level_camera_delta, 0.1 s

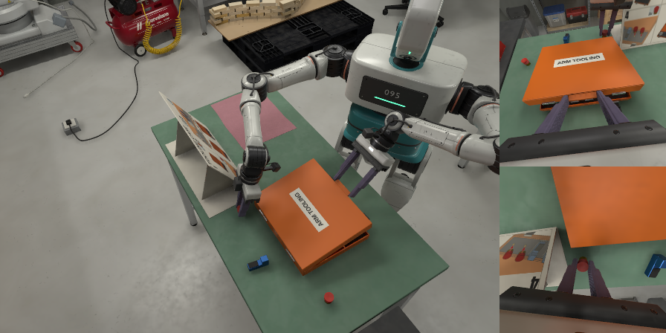R -86 1044 672, -23 97 -6, 25 0 -97, 26. L 265 973 708, -53 79 -29, -48 0 88, 70. Base. Camera 1087, -4 77 64, 100 5 0

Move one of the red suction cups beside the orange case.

R516462504500497499475 L500499500500499500492 B500500500
